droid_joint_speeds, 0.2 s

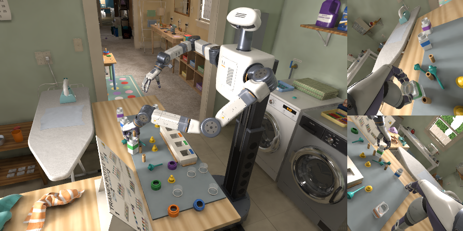R joints 78 93 -89 121 77 -44 12, 449 -385 228, 0 0 -100, 94 34 0, 96, tips 15 -12 123, 21 106 124, 4 106 125, -13 107 122, -28 104 102. L joints 50 3 -40 59 41 -63 -17, 675 -14 108, 0 1 -100, -68 73 1, 32, tips 15 -22 125, 24 -69 126, 6 -70 125, -10 -40 65, -21 -39 59. Torso joints 830. Base. Camera 849 1027 866, -32 -80 -50, -94 35 4

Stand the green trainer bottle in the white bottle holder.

[0.00, 0.01, 0.00, 0.00, 0.00, 0.00, 0.00, 0.00, 0.000, 0.000, 0.000, 0.000, 0.000, 0.000, 0.000, 0.000, 0.000, 0.000, 0.000, 0.000, 0.000, 0.000, 0.000, 0.13, 0.09, 0.05, 0.42, 0.04, -0.44, 0.19, 0.83, 0.007, -0.043, -0.015, -0.001, 0.025, -0.008, -0.001, 0.021, -0.008, 0.000, 0.000, -0.005, 0.002, 0.000, -0.005, 0.000, 0.000, 0.000, 0.00]
